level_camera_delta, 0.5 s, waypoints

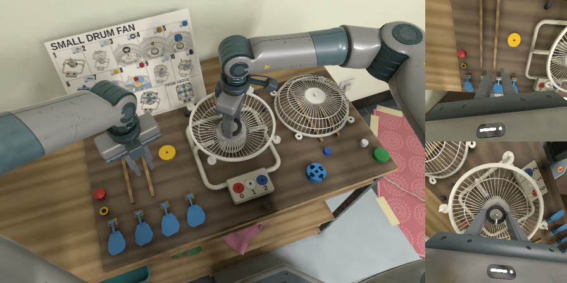R 38 729 489, 0 100 0, -40 0 -92, 55. L -193 699 345, 0 100 0, 85 0 52, 24. Base. Camera 849, -2 86 51, 100 2 0

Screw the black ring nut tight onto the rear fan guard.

R500500500500633500490 L500500500500500500500 B500500500
